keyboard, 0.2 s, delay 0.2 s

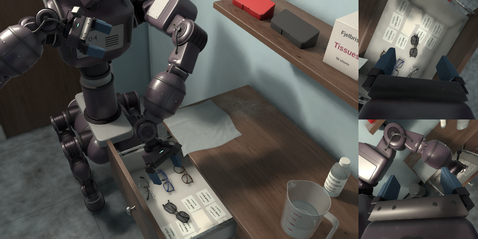R -234 571 1008, 92 38 2, -9 27 -96, 94. L -34 972 807, 42 83 -36, -66 1 -75, 94. Camera 1826, 1 67 74, 100 -1 0

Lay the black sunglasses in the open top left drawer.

L> a20 r24 w1
